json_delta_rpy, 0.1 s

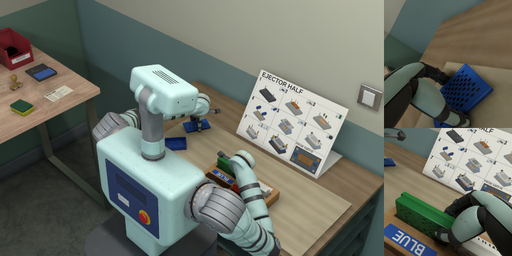R 424 25 90, 0 45 -89, 100 3 1, 18, tips 13 23 104, 17 54 105, 3 54 105. L 577 390 22, 0 0 -100, -48 -88 0, 72, tips 13 2 105, 18 -83 106, 4 -82 105. Base. Camera -638 -813 1353, 55 56 -62, 70 -71 -2

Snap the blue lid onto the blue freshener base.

{"right": {"position": {"x": -0.5, "y": -0.2, "z": -3.9}, "grip": 0.04}, "left": {"grip": 0.60, "index": {"index_x": 0.0, "index_y": 2.3, "index_z": -0.4}, "middle": {"middle_x": 0.3, "middle_y": 2.1, "middle_z": -0.5}}}
